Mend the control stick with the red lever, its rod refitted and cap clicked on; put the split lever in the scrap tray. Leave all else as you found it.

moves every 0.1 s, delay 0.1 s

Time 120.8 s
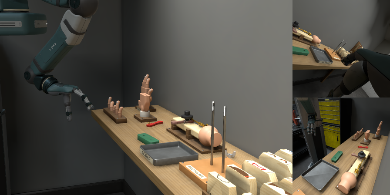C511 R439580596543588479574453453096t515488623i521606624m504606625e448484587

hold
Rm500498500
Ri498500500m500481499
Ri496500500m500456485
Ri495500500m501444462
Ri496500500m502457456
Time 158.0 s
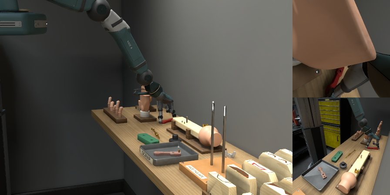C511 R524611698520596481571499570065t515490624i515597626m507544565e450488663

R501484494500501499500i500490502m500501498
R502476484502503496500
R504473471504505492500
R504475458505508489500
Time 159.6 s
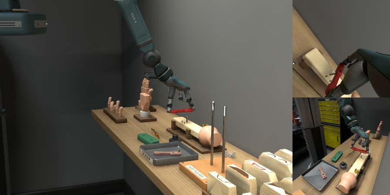C511 R535587637510597478593499536065t515491624i515597626m507545562e460459633

R500502499500500500500
hold
hold
R502502500500500499500
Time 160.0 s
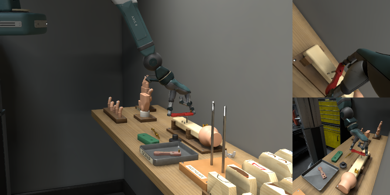C511 R535589636508597477594500535065t515491624i515597626m507545562e461461632

R502505500
R501506500500500499500
R500507500
R500509501
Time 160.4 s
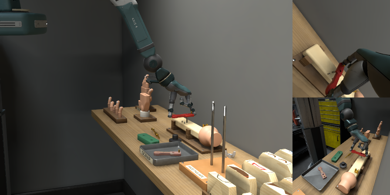C511 R536591636509597477594499535065t515491624i515597626m507545562e461463632

R500511501
R500511500
R500511499
R500507500
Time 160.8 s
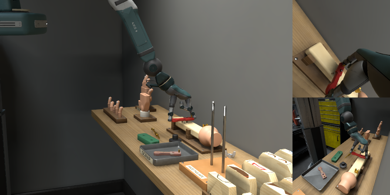C511 R536595636509597478594499535065t515492624i515598626m507545562e461467632

hold
R500500500
hold
Rt500512503i500491502
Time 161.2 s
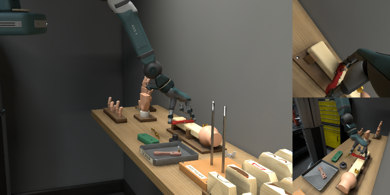C511 R536597636510597478594499535065t515491624i515598626m507545562e461469632

R500499500t500504501i500497501
R500498500t500499500i500501500
R500497500t500497499i500503499
R500496500i500503499
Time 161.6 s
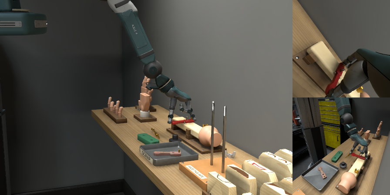C511 R536596636510597477594499535066t516490624i515598626m507545562e461469632

R500492500
R497488500501501499500t500510501i500503499m500499512
R487484502503503495500t500516500
R474484505505504491500t500515499
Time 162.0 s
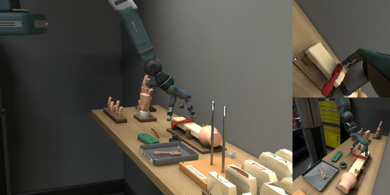C511 R535592636511597478594497534063t515493624i515599626m507543568e461463632

R465491507507505488500t500511493
R460501507508506487500t500512486
R458511507509506486500t500511485
R460520507509505487500t501512488
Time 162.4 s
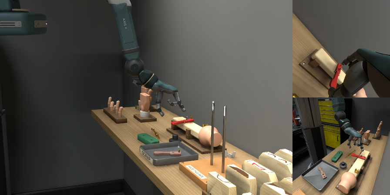C511 R523589638524596486594480526047t516509618i515599626m507544574e460459633

R469533506507503490500t501512494
R479541504504502493500t501508498
R490537502502501496500
R496527501t500503500
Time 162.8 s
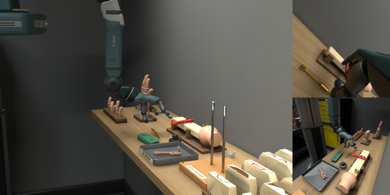C511 R510601641537593494592464519033t517523607i515599626m507544574e460474634

R499514500t500499499i500499500
Rt500502499i500495501m500500498
R500501500t500498500i500493499m499500500
Ri500496498
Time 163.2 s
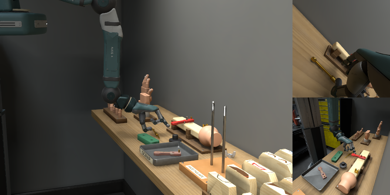C511 R509608641539592495591463518030t517524606i515595627m507544574e459482634

Ri500498498m500500501
Ri500494489
Ri501488482
Rt500497500i501489483
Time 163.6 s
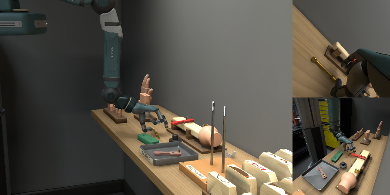C511 R509608641538592495591463518026t517523607i515585621m506544574e459482634

Rt499495500i501491490
Ri501490498
Rt500501499i500499499
Rt501500500i500501500
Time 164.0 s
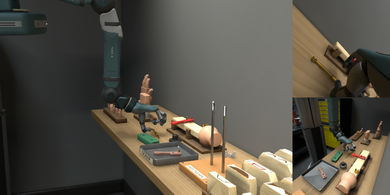C511 R509608641538592495591463518024t516519606i517572608m506544574e459482634

Rt501504500i500496500
R500500500500500501500i500495500
R500500500500500503500t500504500
R501502500500500507500t500504500i500498500
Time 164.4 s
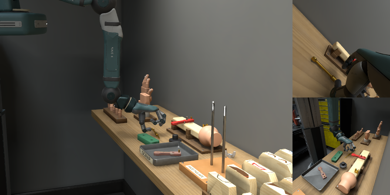C511 R509608641538592495591464518020t517522606i517570608m506544574e459482634

R502504500500500512500
R503505500499500516500t500501500
R503505500499500518500t500501499i500496499m500500499
R502505500499500517500t500499500i500499500m499500500
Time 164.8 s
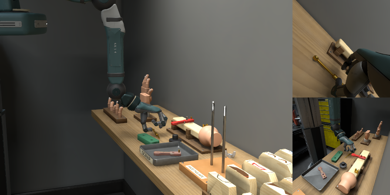C511 R510611641520598493596481519016t517525606i517568608m506544574e460476634

R502506500499500514500t500502499i500497499m500500499
R502508500500500510500t501504501i501496501m500500501
R501510500500500505500
R500509500500500502500t501504501i501496501
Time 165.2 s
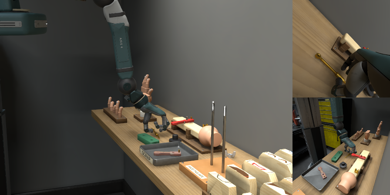C511 R510613641503600492598498519013t517527606i518565607m506544573e460475634

R499505500t500503500i500495500
Rt500503500i500495500
Rt500503500i500495500
Rt500503500i500495500
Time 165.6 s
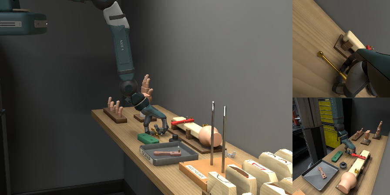C511 R509616641501600492598500519005t517531607i518559608m506544574e460477634

Rt500503500i501495500
Rt500499499i500499499
Rt501502498i501497498m500500499
Rt501505496i501495496m500500497
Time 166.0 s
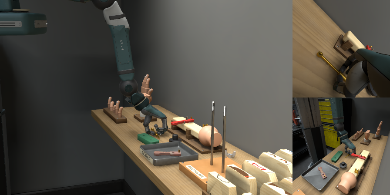C511 R509615641502600492598500519002t517533607i519556609m506544574e460477634

Rt501506497
Rt500506497i501494497m500500497
Ri501493497m500500497
Rm500500497
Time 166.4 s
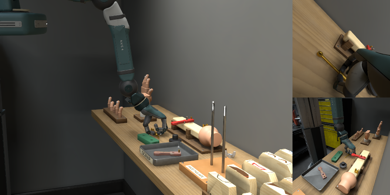C511 R509616641501600492598500519001t518534606i519556607m506544571e460477634

R500498500t500505498m500500497
R500494500
R501488500m500500497
R502480499500500499500
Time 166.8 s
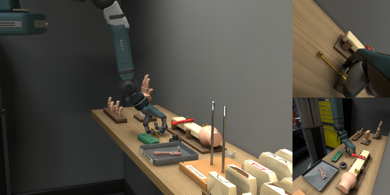C511 R509615641502600492598500519000t518534606i519555608m506544568e460476634

R508473496499499495500
R519467489497498489500m500500497
R530465483495497485500
R538468479493497484500
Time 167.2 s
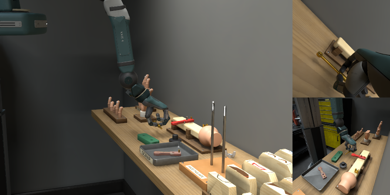C511 R514604639510599490598493520000t518534606i519555608m507544565e461468633

R543473478492497487500m500501499
R546475477491497493500
R547475476491496499500
R547477477491496504500
